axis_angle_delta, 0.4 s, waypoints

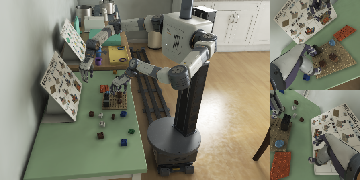R 616 -250 114, 0 0 -100, 83 56 0, 53, tips 15 13 124, 24 81 126, 6 81 125, -10 40 66, -22 39 59. L 509 -32 86, 0 -1 -100, -90 44 0, 53, tips 14 -12 124, 23 -80 125, 6 -80 125, -10 -40 66, -21 -39 59. Base. Camera 1144 1085 918, -47 -70 -53, -84 55 3

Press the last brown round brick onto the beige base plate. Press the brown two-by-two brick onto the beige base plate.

right position: 1.9 4.5 0.7; gripper: 5.3; thumb: 0.0 0.0 0.0; index: 0.0 0.0 0.0; middle: 0.0 0.0 0.0; ring: 0.0 0.0 -0.1; little: 0.0 0.0 0.0
left position: 6.4 9.0 -0.8; rotation: 0.03 0.01 1.00 5.2; gripper: 5.3; thumb: 0.0 0.1 0.0; index: 0.0 0.0 0.0; middle: 0.0 -0.1 0.0; ring: 0.0 0.0 0.0; little: 0.0 0.0 0.0
base: 0.0 0.0 0.0
